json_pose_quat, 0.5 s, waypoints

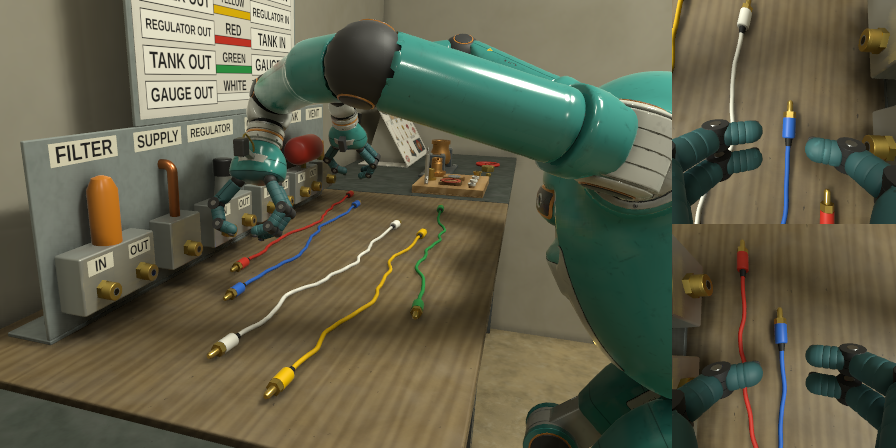R 595 -302 92, 0 -49 -87, -100 1 0, 30, tips 0 -24 130, 12 23 131, -12 23 131. L 591 262 89, -1 49 -87, 100 1 -1, 30, tips 0 24 130, 12 -23 131, -12 -23 131. Base. Camera 206 965 325, 31 -91 -26, -95 -33 1
{"right": {"position": [0.595, -0.302, 0.092], "rotation": [0.178, 0.682, -0.687, 0.179], "gripper": 0.030, "thumb": [0.000, -0.024, 0.130], "index": [0.012, 0.023, 0.131], "middle": [-0.012, 0.023, 0.131]}, "left": {"position": [0.591, 0.262, 0.089], "rotation": [0.183, -0.683, -0.685, -0.175], "gripper": 0.030, "thumb": [0.000, 0.024, 0.130], "index": [0.012, -0.023, 0.131], "middle": [-0.012, -0.023, 0.131]}, "base": [0.000, 0.000, 0.000]}

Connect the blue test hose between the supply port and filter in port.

{"right": {"position": [0.599, -0.338, 0.022], "rotation": [0.084, 0.705, -0.699, 0.089], "thumb": [0.000, -0.024, 0.129], "index": [0.012, 0.024, 0.130], "middle": [-0.012, 0.024, 0.130]}, "left": {"position": [0.599, 0.274, 0.020], "rotation": [0.086, -0.701, -0.703, -0.082]}}
